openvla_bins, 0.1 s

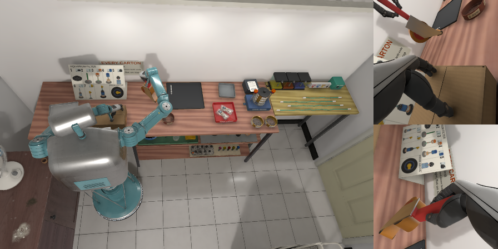R -307 -336 1835, 12 33 94, -79 -54 29, 17, tips 16 30 124, 21 61 125, 4 63 124. L -543 -83 1848, -17 42 89, -59 69 -43, 92, tips 13 7 123, 21 -100 125, 4 -99 125. Base. Camera 1734, 10 -49 -87

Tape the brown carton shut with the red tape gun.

128 128 128 128 128 128 5 128 128 128 128 128 128 128 128 128 128 128 128 128 128 128 242 128 128 128 128 128 128 128 128 128 128 128 128
